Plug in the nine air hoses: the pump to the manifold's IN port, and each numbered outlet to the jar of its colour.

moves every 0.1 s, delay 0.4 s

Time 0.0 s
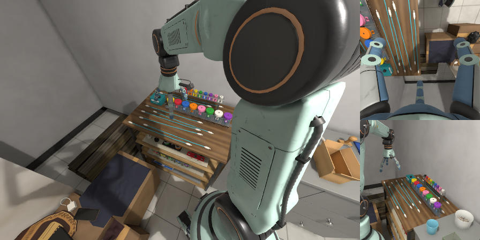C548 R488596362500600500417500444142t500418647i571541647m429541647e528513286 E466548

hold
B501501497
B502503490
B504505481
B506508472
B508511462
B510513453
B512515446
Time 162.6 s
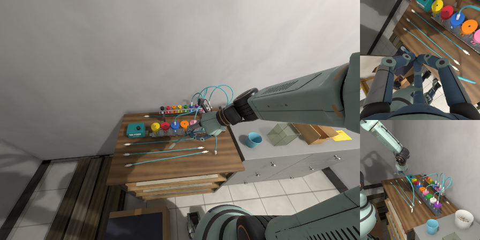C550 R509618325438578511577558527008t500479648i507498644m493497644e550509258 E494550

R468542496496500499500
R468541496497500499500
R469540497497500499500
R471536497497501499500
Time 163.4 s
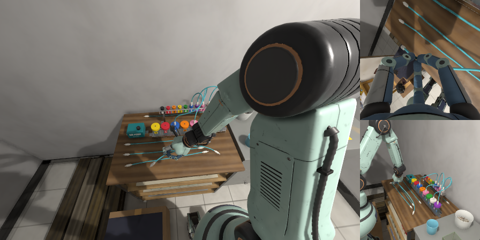C550 R481656320441581500579558520008t500479648i507498644m493497644e531526293 E494550

R479523497499501499500
R479522497499500499500
R478522497499500499500
R479521497499500499500
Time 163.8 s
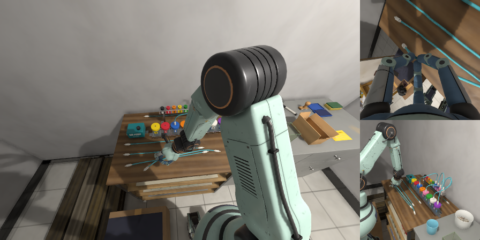C550 R471669319443582498580557518008t500479648i507498644m493497644e521535300 E494550

R481519497499500499500
R484515497
R488511498
R494506499
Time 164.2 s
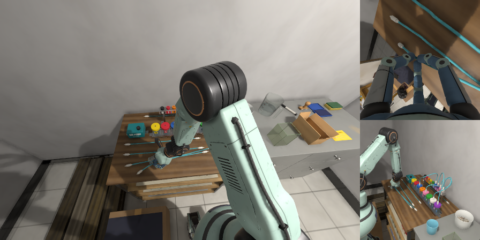C550 R461679317444583496582555517008t500479648i507498644m493497644e511544303 E494550

hold
R500500500500500500500
hold
hold
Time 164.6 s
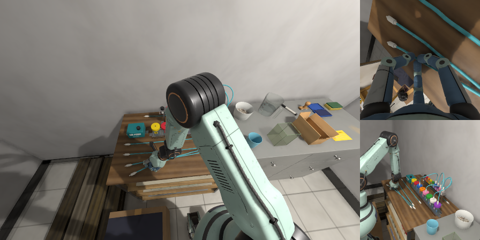C550 R455686316445583496582555517008t500479648i507498644m493497644e506549304 E494550

hold
hold
hold
hold
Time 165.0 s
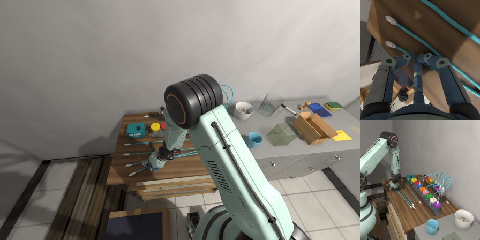C550 R455686316445584496582555517008t500479648i507498644m493497644e506549304 E494550

Rt500503499i485498492m515501492
Rt500500499i513516503m486516503
Rt500499499i516518503m484519503
Ri517517502m484518502
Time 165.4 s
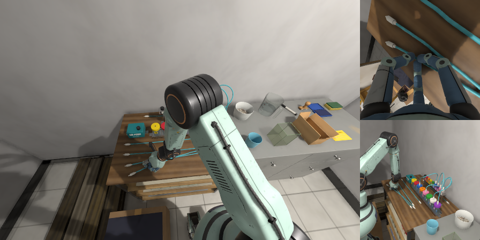C550 R455686316445584496582555517008t500479648i507498644m493497644e506549304 E494550

Ri507505501m492507502
Ri503503502m495504503
Ri501501502
R500502500m495503504
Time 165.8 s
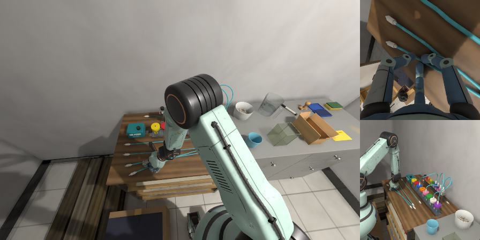C550 R455685316445583496582555517023t500479647i516510646m484509645e506549304 E494550

Ri501501501
Ri501501501
Rm495504503
R500499500i500501501
R501493500
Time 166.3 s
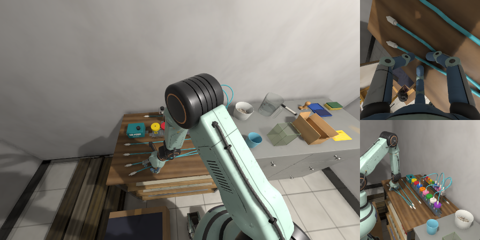C550 R455685316445584496582555517028t500479647i520511647m482510646e506548304 E494550

R502484500499500500500i499499500m495504503
R503476500499498501500i498498499m500499500
R498473498498495504500m503497498
R489474495496491507500m504497498
R480482492494487509500
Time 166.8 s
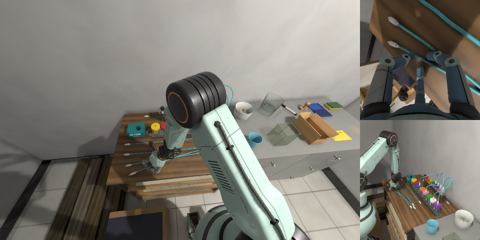C550 R456681316445584495582555516032t500479647i520512647m478514649e509545302 E494550

R472494490493485511500
R473504491494487510500
R481509493496492506500
R489507496498496503500
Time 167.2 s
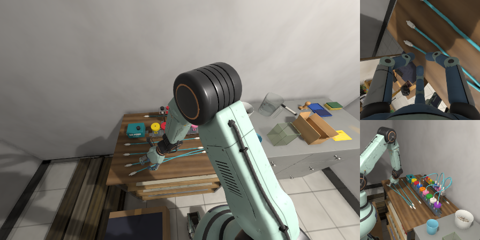C550 R451671314439578484574563523028t500479647i519511647m481511647e511541301 E494550

R496503498
hold
hold
R499501500t500502500i499499500m502499500
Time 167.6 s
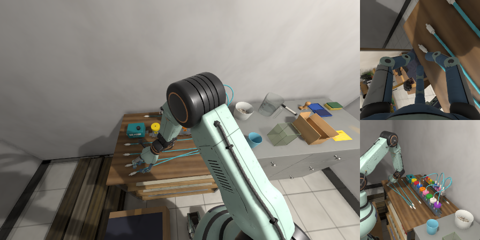C550 R442673310435570470564571529028t500479647i519511647m481511647e507549304 E494550

R495507499499500503500t500504498i495497498m505497497
R490513497498500505500t500511495i486492493m514492493
R487520496498500505500t500504499i495497498m506497498
R487523496498500505500t500508497i490495495m510494495
R490520497t500494503i507504504m493504504
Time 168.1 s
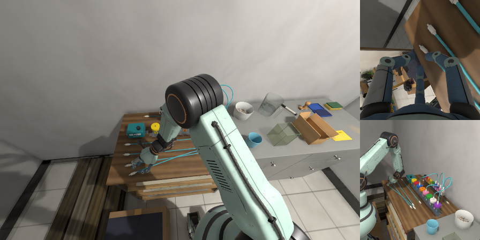C550 R441674310434568470562573528024t500481646i517510646m483510646e506551306 E494550

R494516498
R497511499500501501500
R499507499
Ri502502501
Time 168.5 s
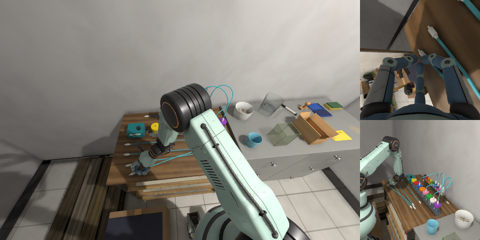C550 R436683308430563467558578526005t500488644i508505642m492505642e501561309 E494550

R499503500
Ri502504502m497504502
Ri503505502m497505502
R499502499t500506500i489496499m511496499
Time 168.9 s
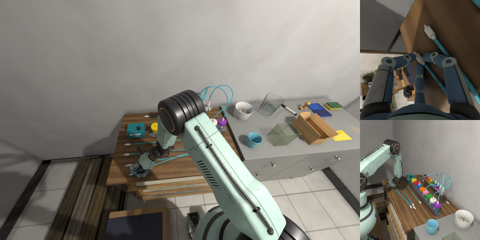C550 R435686308429562468557578526019t500481647i515507645m485506645e500564310 E494550

Ri480491488m521491488
Ri481491489m519491489
Ri486496491m514496491
Ri486499493m514499493
Rt500503499
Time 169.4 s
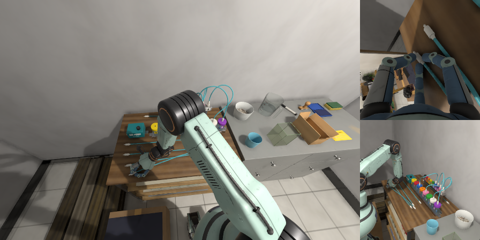C550 R435687308429563468557578526006t500486647i509501644m491501644e500564310 E494550

Rt500504498
hold
hold
hold
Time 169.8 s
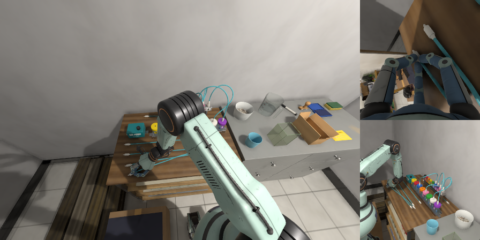C550 R435686308429563468557578526006t500486647i509501643m491501643e500564310 E494550

R502493501500499500500
R504486502500497501500
R506479503499494502500
R509473504499489504500
R512467506499482507500
R515465508499476508500
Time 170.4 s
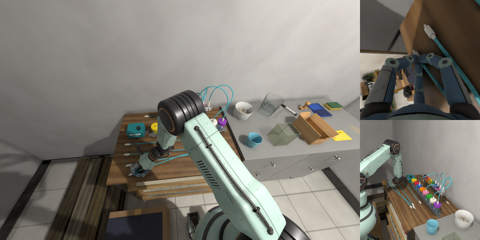C550 R435684308429562467556578526005t500487646i509502644m491501644e501562309 E494550

R517463509500471510500
R518462509501469511500
R518461509501468512500
R518461508502469512500
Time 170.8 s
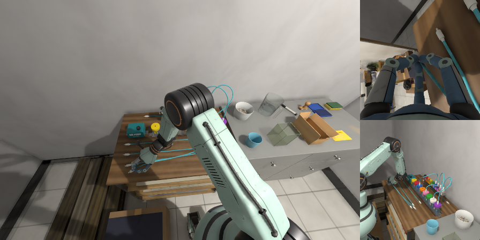C550 R441669310435555449540583538005t500487646i509502644m491501644e507557311 E494550

R517461508504469513500
R516460507505469514500
R516461506506470514500
R516460507507470515500
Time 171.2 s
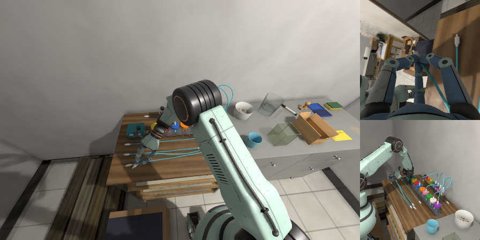C550 R448654313453548426509586551005t500487646i509502644m491501644e510557312 E494550

R515461506509471515500
R514461505510471515500
R513461504511472515500
R512461504512473516500
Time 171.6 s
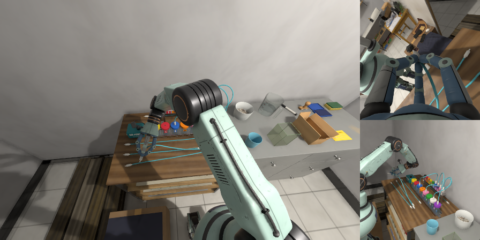C550 R458634317483550415462576552005t500487646i509502644m491501644e509555310 E494550

R512461503513474516500
R511461503514474516500
R510461502516475517500
R510462501516477517500
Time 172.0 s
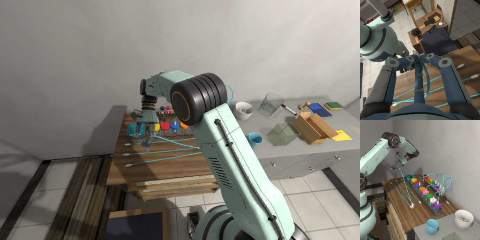C550 R464620319503561421430558542005t500487646i509502644m491501644e510545303 E494550

R510463501517478517500
R510463502518479518500
R510464501519480518500
R511465501520481517500
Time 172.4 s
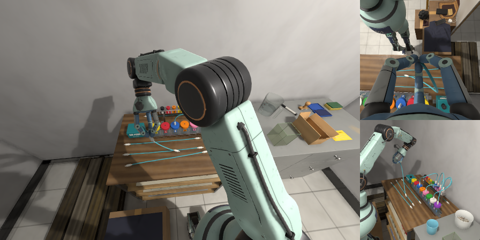C550 R469603321512579440406529520005t500487646i509502644m491501644e516530291 E494550

R512470502519484516500
R513477503517486515500
R514489504513489512500
R513500504510493509500
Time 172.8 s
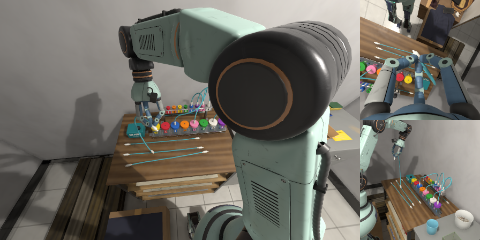C550 R474585323500596471401497489005t500487646i509502644m491502644e529516274 E494550

R511513505507497506500
R510523505504500504500
R508530505502501502500
R508533506501503501500
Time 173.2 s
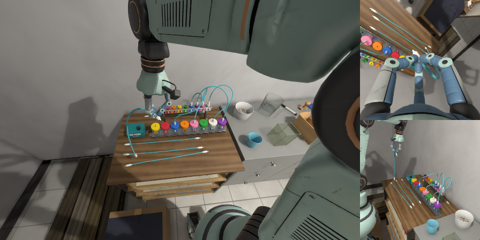C550 R479580325485598491406483471005t500487646i509502644m491502644e541510261 E494550

R510534509500504502500
R515534512501505503500
R521534516501507503500
R526533520501508503500
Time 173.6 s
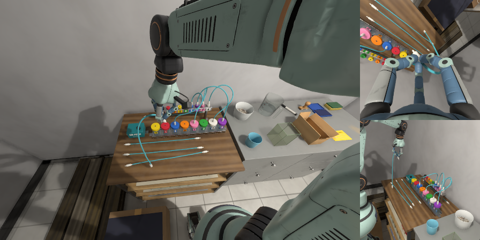C550 R483590327481598495407480470005t500487646i509502644m491502644e543510260 E494550

R531533524501509503500
R535534527501509504500
R537533529501510504500
R537532529502511504500
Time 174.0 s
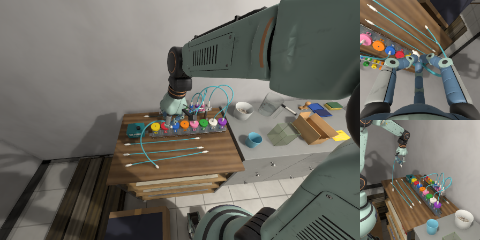C550 R490605333476597497405476479005t500487646i509502644m491502644e543511265 E494550

R538532529502511505500
R538531529502511505500
R538531530502513505500
R537530530502514506500
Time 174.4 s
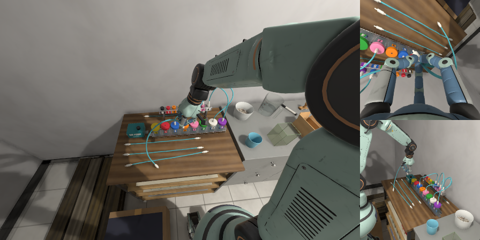C550 R505620346470595502405470492005t500487646i509502644m491502644e544514274 E494550

R536529529502518507500
R533527529502523509500
R529522527503526511500
R525519525504527512500
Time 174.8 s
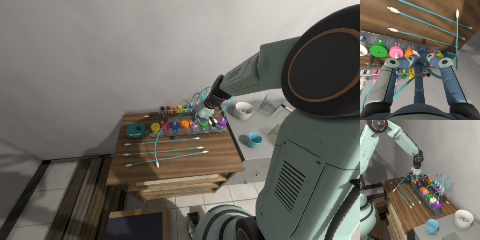C550 R524636360462592512409461511005t500487646i509502644m491502644e549520288 E494550

R519517522503525511500
R512516519502522509500
R505513514502515506500
R501509509502507503500
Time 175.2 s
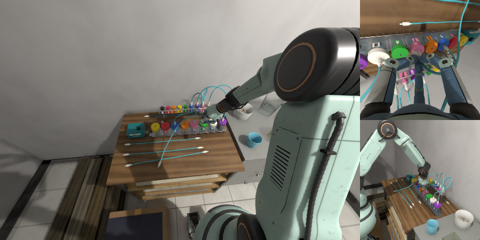C550 R536645372456585528423448538005t500487646i509502644m491502644e557527298 E494550

R499505504501503501500
hold
hold
hold
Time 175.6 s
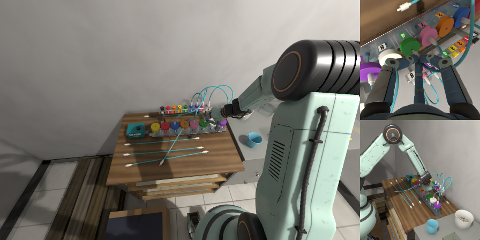C550 R541652380456579542443439555005t500487646i509502644m491502644e559532303 E494550

hold
hold
hold
hold
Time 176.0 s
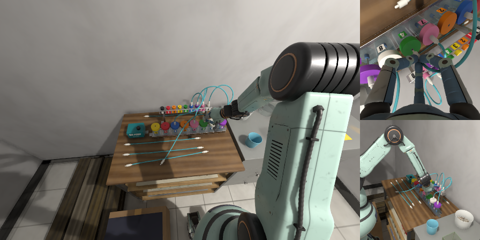C550 R541652380456579543444439555005t500487646i509502644m491502644e559532303 E494550

R500502501500500501500
R499503503501500501500
R499504503
R499504502501500500500
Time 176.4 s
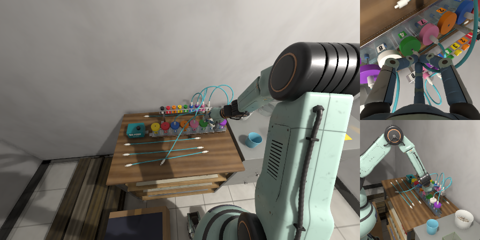C550 R541652380456579543444439555005t500487646i509502644m491502644e559532303 E494550

R499504502
R500503502
R500502502
R499502502
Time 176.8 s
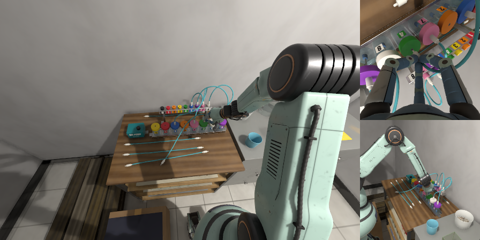C550 R540654381456578544444438555005t500487646i509502644m491502644e559533305 E494550

R499502502
R500502502
R500502501
R500503500
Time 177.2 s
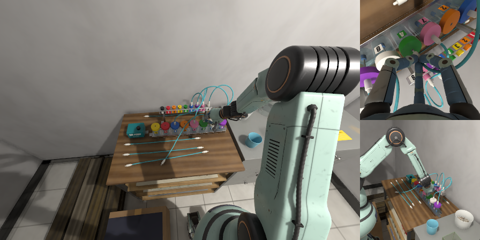C550 R540655382456578544444437554005t500487646i509502644m491502644e559534306 E494550

R500504500
R500505500
hold
hold
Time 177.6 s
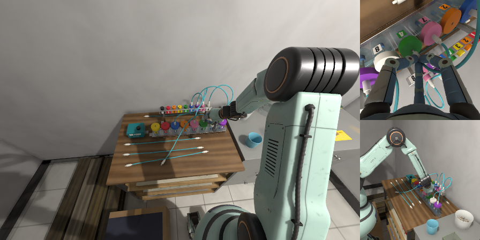C550 R540656383456578544444437554005t500488646i509502644m491502644e559535306 E494550

R500503500
hold
hold
hold
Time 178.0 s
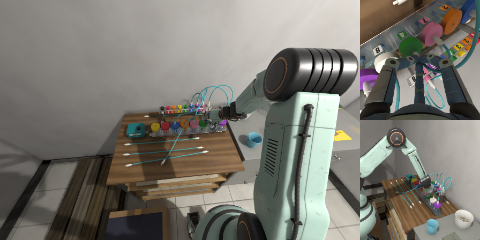C550 R540656383456578544444437554005t500489645i509503644m491503644e559535307 E494550

hold
R500506500
R501510499
R501511498
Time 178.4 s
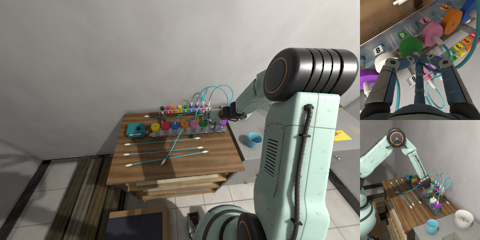C550 R540656382456578544444437554005t500489645i509503644m491503644e559535307 E494550

R501511498t500496502
R501513499t500497502i486493492m514493492
R501514499t500498501i486493492m514493492
hold
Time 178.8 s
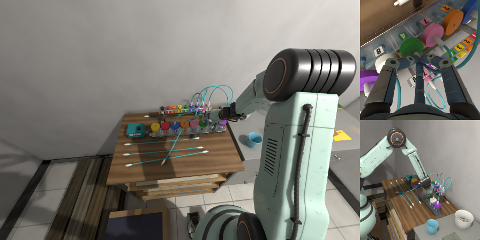C550 R540658382455578545444437554005t500489645i509505644m491505644e560536308 E494550

R500510499
R501510499
R501509499
R501509499
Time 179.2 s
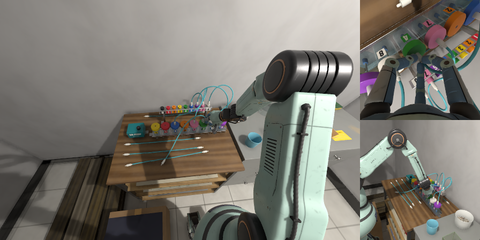C550 R541659382455577545444436554009t500486647i509508644m491508644e560537309 E494550

hold
R501508499
R500507499
R499503500
